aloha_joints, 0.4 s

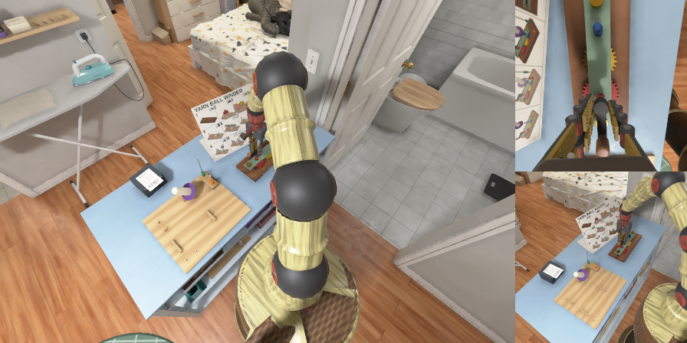R joints 34 26 33 82 0 39 51, 537 -334 122, 0 0 -100, -100 -9 0, 24. Torso joints 347. Base. Camera 30 138 967, 41 -38 -83, -68 -73 0
[0.585, 0.450, 0.581, 1.432, 0.002, 0.678, 0.897, 0.18, 0.347, 0.000, 0.000, 0.000]

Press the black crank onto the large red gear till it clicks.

[0.584, 0.460, 0.584, 1.427, 0.003, 0.671, 0.915, 0.08, 0.347, 0.000, 0.000, 0.000]
